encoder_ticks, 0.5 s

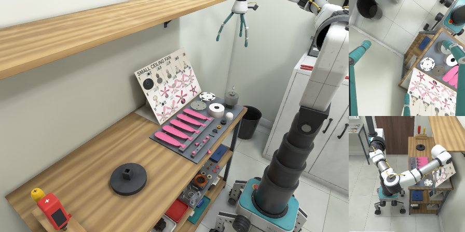R joints 106 69 -92 95 -84 102 117, 481 -372 1126, 0 0 -100, 0 100 0, 175, tips 0 -96 200, 83 48 200, -83 48 200. Torso joints 411. Base. Camera 71 856 1544, 44 -65 -61, -83 -56 0
3257,2838,1001,3133,1097,3208,3375,175,0,-96,200,83,48,200,-83,48,200,411,0,0,2048

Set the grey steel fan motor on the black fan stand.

3260,2828,1002,3140,1098,3212,3391,175,0,-96,200,83,48,200,-83,48,200,411,-8,48,2037
